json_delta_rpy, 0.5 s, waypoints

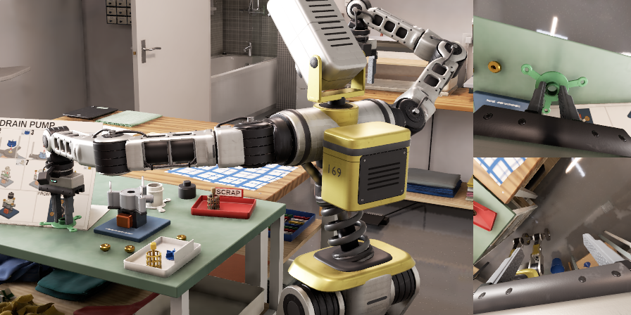R 370 -350 360, 0 0 -100, 0 -100 0, 110. L 482 512 65, -1 0 -100, 86 51 -1, 25. Base. Camera -1167 1028 704, 81 -51 -27, -53 -85 0

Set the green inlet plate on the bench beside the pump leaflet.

{"right": {"position": {"x": -0.1, "y": -0.3, "z": 0.2}}, "left": {"position": {"x": 0.2, "y": 2.9, "z": -46.6}, "rotation": {"roll": 0.0, "pitch": -0.2, "yaw": 0.0}, "grip": 0.00}}
